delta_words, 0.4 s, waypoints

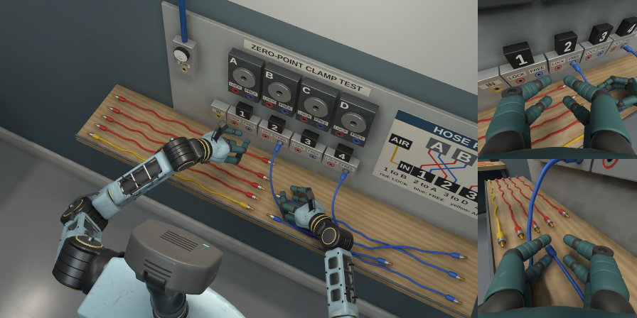R 179 1532 828, -47 41 78, 85 0 52, 17, tips 19 -16 131, 19 17 131, -19 17 131, -19 -17 131. L 30 1385 914, 67 54 52, 62 0 -79, 16, tips 19 17 131, 19 -16 131, -19 -16 131, -19 17 131. Base. Camera 1559, 2 85 53, 100 -2 0

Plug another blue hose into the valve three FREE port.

R down 2 tipaway 0 close 10t500505500i500495500m500495500r500505500 L right 0 open 1t500500501i500499501m500499501r500500500
